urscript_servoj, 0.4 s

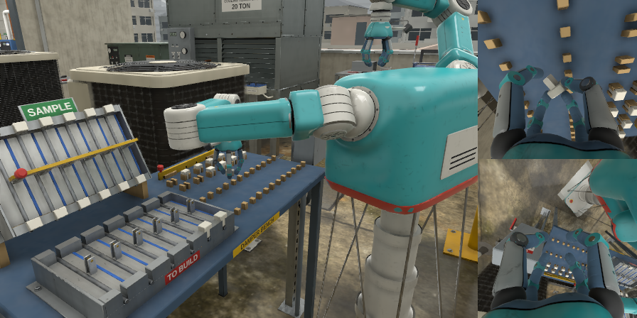R joints 134 74 -81 120 -40 97 166, 270 -197 397, 0 0 -100, 0 100 0, 40, tips 0 -27 123, 26 0 123, 0 26 123, -26 0 123. L joints 59 68 -58 113 -96 88 114, 423 295 77, 1 -2 -100, 53 85 -1, 24, tips 0 17 123, 36 0 123, 0 -21 127, -18 0 123. Torso joints 441. Base. Camera -448 859 488, 77 -54 -34, -57 -82 -1
servoj([2.3384, 1.2995, -1.4186, 2.0869, -0.7036, 1.6937, 2.8979]) # right
rq_move(175) # right
set_thumb([0.000, -0.027, 0.123]) # right
set_index([0.026, 0.000, 0.123]) # right
set_middle([0.000, 0.026, 0.123]) # right
set_ring([-0.026, 0.000, 0.123]) # right
servoj([1.0378, 1.1846, -1.0050, 1.9768, -1.6756, 1.5297, 1.9962]) # left
rq_move(206) # left
set_thumb([0.000, 0.017, 0.123]) # left
set_index([0.036, 0.000, 0.123]) # left
set_middle([0.000, -0.021, 0.127]) # left
set_ring([-0.018, 0.000, 0.123]) # left
set_torso([0.441])
set_base([0.000, 0.000, 0.0000])

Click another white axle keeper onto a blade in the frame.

rq_move(174) # right
set_index([0.027, 0.000, 0.123]) # right
set_middle([0.000, 0.027, 0.123]) # right
set_ring([-0.027, 0.000, 0.123]) # right
servoj([0.9443, 1.2851, -0.9391, 1.9748, -1.7498, 1.3571, 2.1290]) # left
rq_move(236) # left
set_thumb([0.000, 0.013, 0.122]) # left
set_middle([0.000, -0.014, 0.125]) # left
set_base([0.000, 0.000, 0.0003])
